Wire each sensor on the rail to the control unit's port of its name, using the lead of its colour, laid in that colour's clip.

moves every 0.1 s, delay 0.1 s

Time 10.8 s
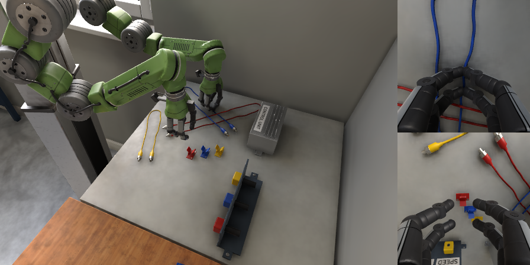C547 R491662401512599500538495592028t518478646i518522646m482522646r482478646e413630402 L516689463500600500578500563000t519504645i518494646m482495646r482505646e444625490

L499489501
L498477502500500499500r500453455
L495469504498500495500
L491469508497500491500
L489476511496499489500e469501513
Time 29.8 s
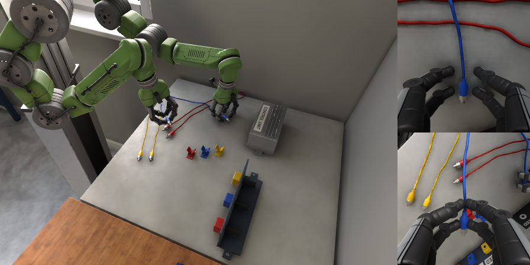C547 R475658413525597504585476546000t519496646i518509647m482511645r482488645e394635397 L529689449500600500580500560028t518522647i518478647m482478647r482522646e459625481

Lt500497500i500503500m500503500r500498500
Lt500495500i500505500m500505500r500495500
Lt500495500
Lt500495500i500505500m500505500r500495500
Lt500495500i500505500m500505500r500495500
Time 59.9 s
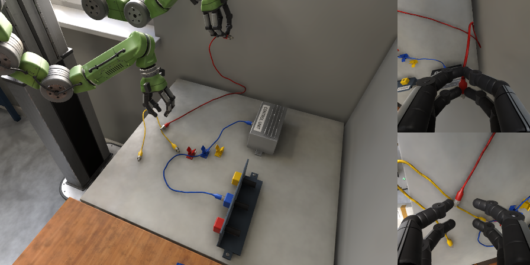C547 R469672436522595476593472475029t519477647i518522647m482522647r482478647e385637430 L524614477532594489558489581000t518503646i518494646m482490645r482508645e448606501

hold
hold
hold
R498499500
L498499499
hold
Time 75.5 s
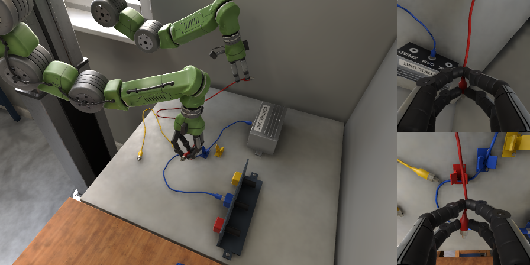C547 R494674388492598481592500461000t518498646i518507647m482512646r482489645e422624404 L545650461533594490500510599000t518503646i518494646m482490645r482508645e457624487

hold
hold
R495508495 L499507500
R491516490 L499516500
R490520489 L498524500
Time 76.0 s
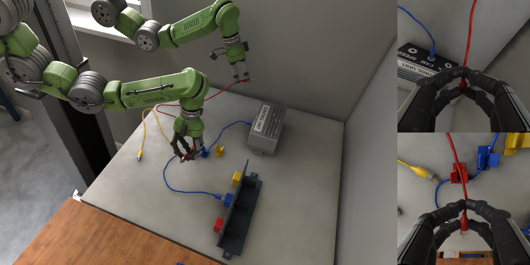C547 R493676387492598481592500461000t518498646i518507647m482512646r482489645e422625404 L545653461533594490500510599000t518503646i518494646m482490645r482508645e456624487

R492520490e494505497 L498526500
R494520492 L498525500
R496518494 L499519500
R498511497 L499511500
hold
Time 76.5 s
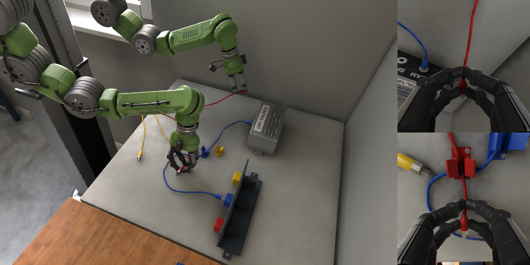C547 R490687383492598481592500461000t518498646i518507647m482512646r482489645e418628403 L545665461533594490500510599000t518503646i518494646m482490645r482508645e453629488

R499499500
hold
hold
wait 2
L500498500
hold
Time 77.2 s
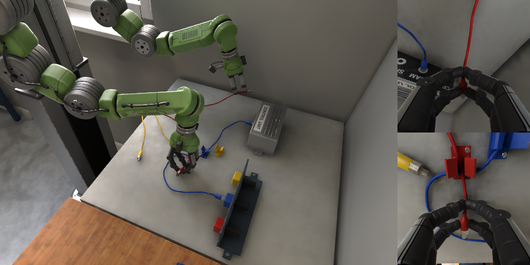C547 R490687382492598481592500461000t518498646i518507647m482512646r482489645e418629402 L545665461533594490500510599000t518503646i518494646m482490645r482508645e453629488

hold
hold
R496494490500492500500 L499505501501499504500
R494490478500482500500 L500510501502498507500
R495490468501473500500 L501514501503497509500
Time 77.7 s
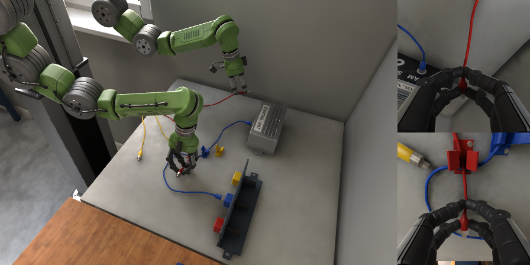C547 R490685380494598480595500469000t518498646i518507647m482512646r482489645e417629402 L545667461530595492498509600000t518503646i518494646m482490645r482509645e454629488

R497493462502468500500 L500517501503497511500
R498495460503465500500 L501519501503497513500
R500496460504464500500 L501518501503497513500
R500497460503465501500 L501517501503497511500
R501496461503465501500 L500516501502498509500
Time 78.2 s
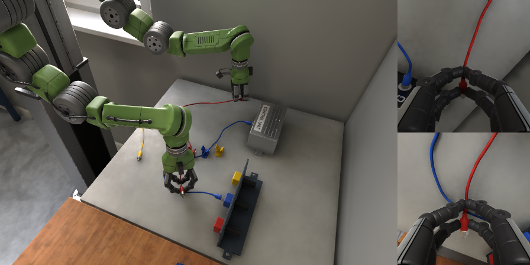C547 R489683359505599486596500529000t518498646i518507647m482512646r482489645e414628396 L545677462509600498492503600000t518503646i518494646m482490645r482508645e465624485

R503496463503464502500 L500514501501499506500
R507497465503465503500 L499511501501499503500
R512499470503467504500 L499510501
R518500475503468505500 L499509501500500500500
R520501482503472505500 L499508501
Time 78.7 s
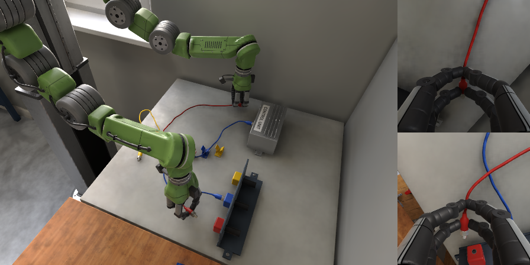C547 R494682341505600496560500580000t518498646i518507647m482512646r482489645e423621385 L545684462500600500489500599000t518503646i518494646m482490645r482508645e471623483

R518501487503478504500 L499507500
R510500494501488503500 L499504500
R503498499500496501500
hold
hold
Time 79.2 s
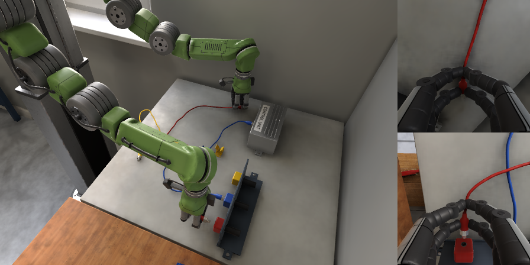C547 R500683336499600501536500593000t518498646i518507647m482512646r482489645e435613376 L546686462501600500490500599000t518503646i518494646m482490645r482508645e471623484

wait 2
L499500501
R500500500 L499501501
hold
R499499501
hold
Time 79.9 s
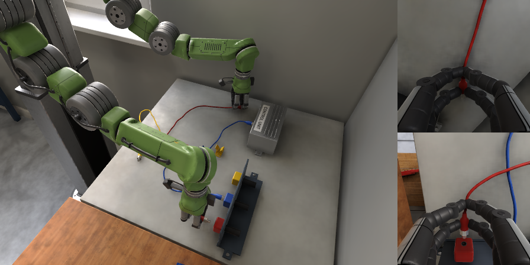C547 R500683336499600501536500593000t518498646i518507647m482512646r482489645e435613376 L545686462501600500490500599000t518503646i518494646m482490645r482509645e471624484

hold
L499499501500500500500
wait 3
L499500500t500466473i500547458m500545462r500457463
Lt500479485i500533476m500533478r500469479
Lt500504497i500504495m500506496r500496496
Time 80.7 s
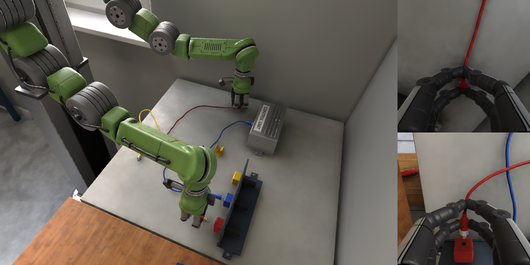C547 R500683336499600501536500593000t518498646i518507647m482512646r482489645e435613376 L545686462501600500490500599000t518503646i518494646m482490645r482509645e470624484

Lt500518501i500485501m500489502r500512502
Lt500518501i500482502m500487502r500515502
Lt500513502i500484503
Lm500493501r500507502
Lm500498500
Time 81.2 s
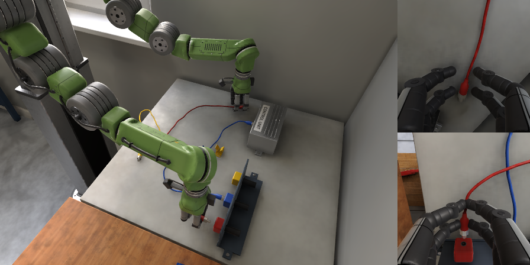C547 R501683336499600501536500593000t518498646i518507647m482512646r482489645e435613376 L546687462501600500490500599027t518522646i518479647m482479647r482522646e470624484

hold
hold
hold
L501501502500507501500
L502504504500514501500
L502507504500514500500
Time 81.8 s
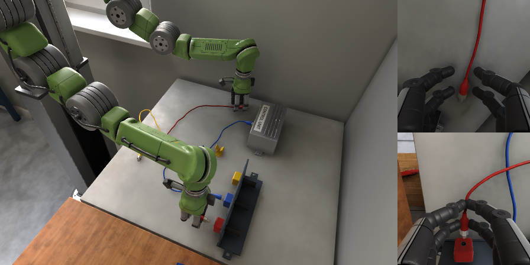C547 R500683336499600501536500593000t518498646i518507647m482512646r482489645e435613376 L546687462500600500497500600028t518522647i518478647m482478647r482522647e471623484

L501508503500511500500
Ri500449452 L500505501
L498504501500502500500
Li500501500
hold
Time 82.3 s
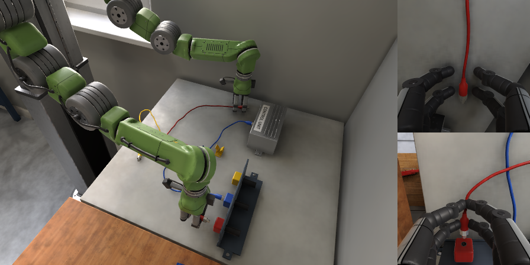C547 R500683336499600501536500593000t518498646i518507647m482512646r482489645e435613376 L547689463500600500510500600029t518522647i518478646m482478646r482522647e472623484

Lt500497500i500503500m500502500r500497500
L498503501t500495500i500505500m500505500r500495500
hold
Lt500495500i500504500m500505500r500495500
Lt500495500i500504500m500505500r500495500
Lt500495500i500504500r500495500
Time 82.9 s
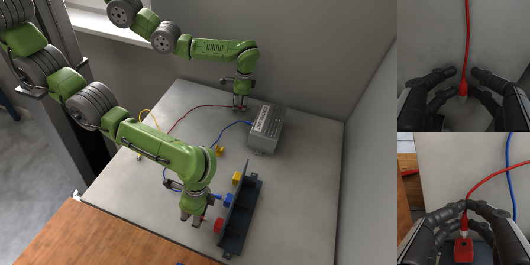C547 R500683336499600501536500593000t518498646i518507647m482512646r482489645e435613376 L547689463500600500510500599020t518517646i518482646m482482646r482518646e472623484

Lt500495500i500504500m500504500r500495500
Lt500495500i500504500m500504500r500495500
L498503500t500495500i500504500m500499500r500501500
Lt500495500i500504500r500501500
Lt500495500i500504500m500499500
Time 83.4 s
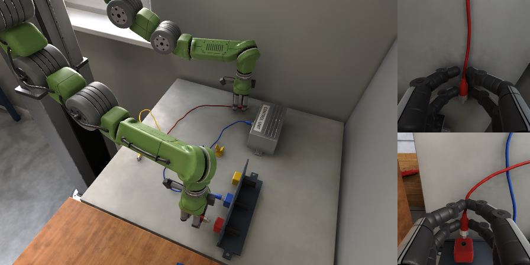C547 R500683336499600501536500593000t518498646i518507647m482512646r482489645e435613376 L547689463501600500510500599006t518510647i518487646m482485647r482514647e472623484

Lt500495500i500504500
Lt500495500i500505500
Lt500494500
Lt500494499i500506499
Lt500490495i500513494m500512496r500488496
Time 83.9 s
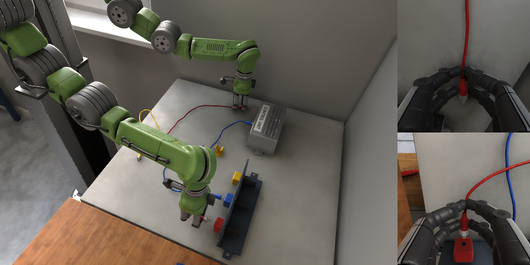C547 R500683336499600500536500593000t518498646i518507647m482512646r482489645e435613376 L547689463500600500510500599001t518506648i518489648m482484647r482515647e472623484

Lt500475484i500535478m500534482r500467482
Lt500463472i500549459m500547464r500453464
L498502500t500461468i500552453m500549459r500450458
L498492499500501500500
L498482495500504500500t500463470i500549456r500451459
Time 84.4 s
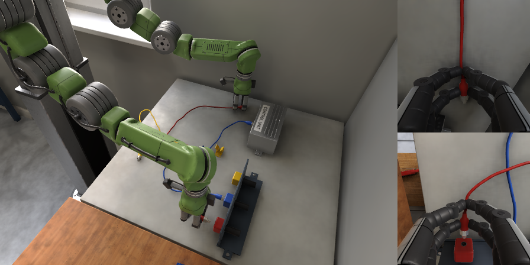C547 R500683336499600501536500593000t518498646i518508647m482512646r482489645e435613376 L547689463500600500510500599000t518503646i518493646m482489645r482512645e472623484

L498480483500513499500
L498486473500521500500i500548456
L504493472500519500500
L511497477500513500500
L508500488
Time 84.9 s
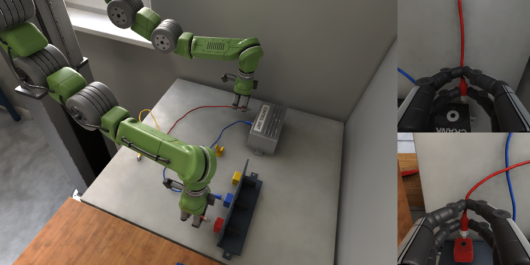C547 R500683336499600500536500593000t518498646i518507647m482512646r482489645e435613376 L547682453500600500534500594000t519504647i518493645m482489645r482512645e474619479

L503500497499502500500
hold
hold
hold
hold
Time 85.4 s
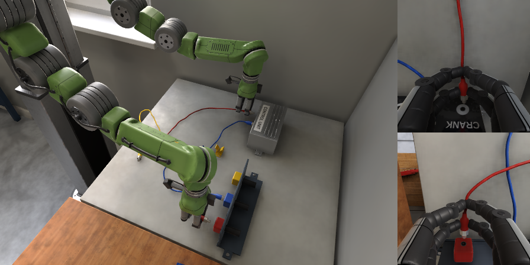C547 R501683336499600500536500593000t518498646i518507647m482512646r482489645e435613376 L550682450500600500539500592000t519504647i518493645m482489645r482512645e477617477

L499499500
R502500499 L502499499500502500500
R506499497 L507499498500505500500
R509499495 L510500497500507500500
R510498495 L511499496
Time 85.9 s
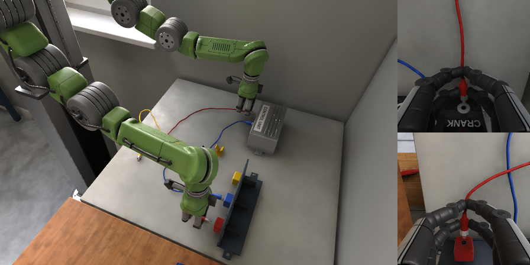C547 R502683336499600501536500593000t518498646i518507647m482512646r482489645e436612376 L551682449500600500543500591000t519504647i518493645m482489645r482512645e479616477

R507499497 L507499497
hold
R501498499 L501499500500500499500
hold
hold
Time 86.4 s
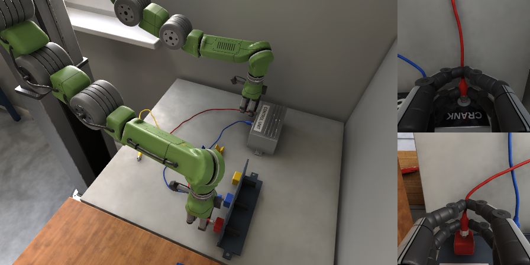C547 R505683334499600501536500593000t518498646i518507647m482512646r482489645e440610374 L555682448500600500546500589000t519504647i518493645m482489645r482512645e482613475

R505499498 L504499498
R509499496 L508499496
R511499495 L511499495
R513498494 L513499495
R512499494 L511499495
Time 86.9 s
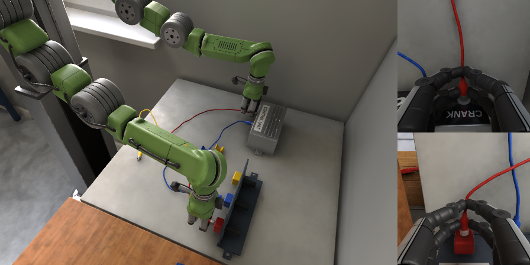C547 R506683334499600501536500593000t518498646i518507647m482512646r482489645e442608372 L556682448500600500546500589000t519504647i518493645m482489645r482512645e485611474

hold
hold
R507500497t500535472i500450453m500451459r500547461 L507500497t499462469i500547457m500547461r500452460
R504500498t500524482i500460469m500460473r500538474 L505500498t499473480i500537472m500537474r500462473
R502500499t500501496i500488491m500486493r500513494 L503500498t499497494i500510493m500513494r500487493
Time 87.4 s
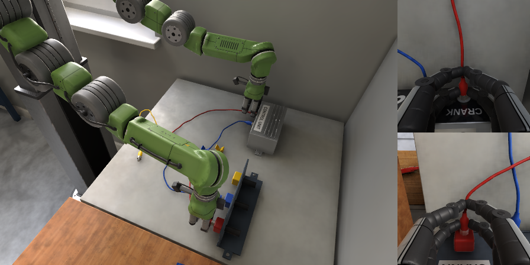C547 R506683334499600501536500593000t518498646i518507647m482512646r482489645e443607372 L556682448499600500546500589000t519504647i518493645m482489645r482512645e486610474

R501500499t500483501i500511499m500507501r500492501 L503499499t499515499i500488501m500492501r500508501
Rt500481501i500515500m500510501r500489501 L503499499t500517500i500482502m500489502r500510501
R501499499t500481502i500517500m500511501r500488501 Lt500517501i500480503m500487501r500511501
R499497501t500492501m500507501r500493501 L498498501t500507501i500488502m500492501
R496495502t500499500i500503500m500502500r500498500 L497493502t500501500i500497501m500498500r500507501
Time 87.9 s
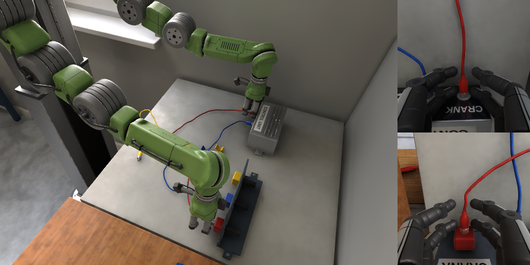C547 R507683333499600501536500593026t519478646i518520646m482520646r482479646e442608372 L558683447500600500546500589026t518521646i518480646m482480646r482518646e485611474

R494491503499500499500t500502500i500499501r500501500 L494484504499501498500i500501500r500506501
R494486503499500498500t500502500i500497501m500499500 L490475505498500496500t500499500i500502500
R493483504499500497500i500498500 L482468507495500491500i500502500m500501500r500499500
R492482503499500496500 L473466507493501488500r500497500
R489481504498500494500 L461474499494502490500
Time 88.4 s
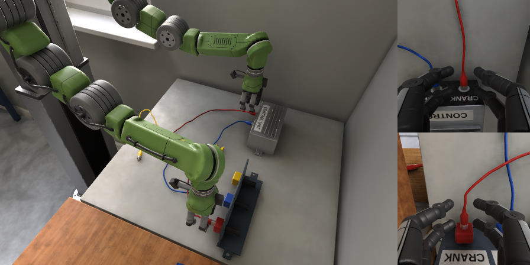C547 R506678334502600499536500593029t518478647i518523647m482522647r482478646e438610375 L554673449508600496546500589029t518522646i518477647m482478646r482525647e476616478

R486479506497500493500 L453485488495504493500
R483481507497500493500 L450497478497506496500
R481482508497500493500 L451504473498506498500r500499500
R477486509497500494500 L451506471498506499500
R474490509497501496500 L451506472498506499500
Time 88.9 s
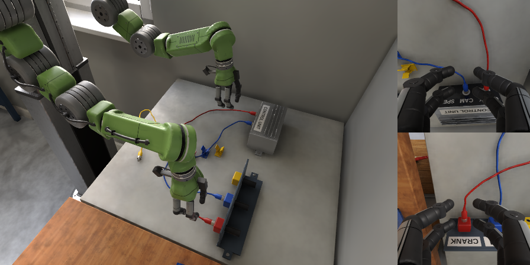C547 R498667337515599494536500593028t518478647i518522646m482522647r482478646e424617382 L531666441520597487553500585028t518522646i518478647m482478646r482522647e452627483

R471494509 L450506473498506499500
R470497510499501500500 L451506473498507500500
R471498511499502500500 L451506473498507500500
R471499510498502501500 L451506473498506500500
R472499509e478501514 L452506473497506499500
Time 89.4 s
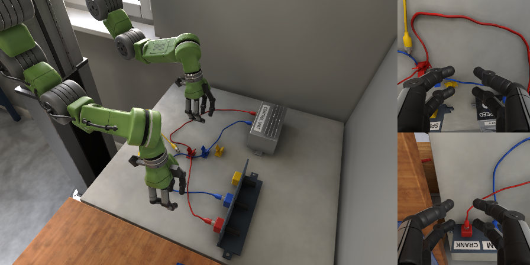C547 R483664342519598490538502592028t518478647i518522646m482522647r482478646e410622390 L504669425520596482562502578028t518522646i518478647m482478646r482522647e437632486

R473499509499501501500e479500513 L453505473497506499500
R477499507e482501511 L457504476498506500500
R482500506e487502509 L465504481498505500500
R491499504e493501505 L481502489
Re498500501 L494501497
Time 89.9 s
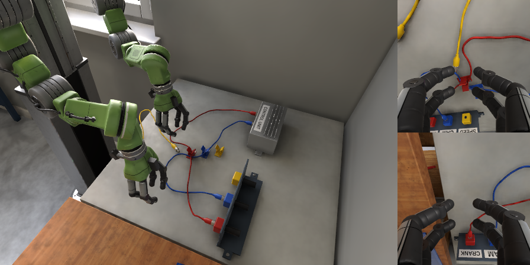C547 R470664346518598488540504592028t518478647i518522646m482522647r482478646e399623397 L481672412520595476570503571028t518522646i518478647m482478646r482522647e430634490

hold
R500500501
L499499501
hold
R498499501
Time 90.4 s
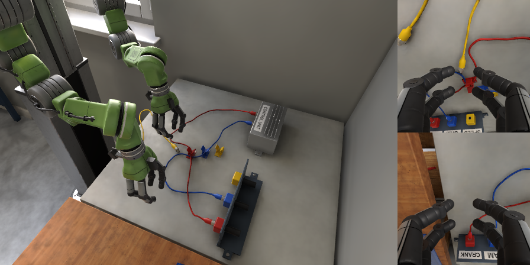C547 R470664346518598488540504592028t518478647i518522646m482522647r482478646e399623397 L480672411520595476570504571028t518522646i518478647m482478646r482522647e430634490

R498499501
R498499501499501500500
R499499501
R500499501500500500500
hold
